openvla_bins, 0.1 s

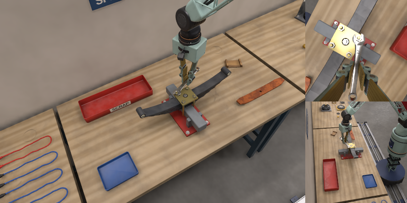R 168 -110 1065, 8 60 79, -77 -47 44, 17. Base. Camera 960, -9 -60 -79

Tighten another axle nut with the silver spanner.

130 129 127 129 132 133 0 128 128 128
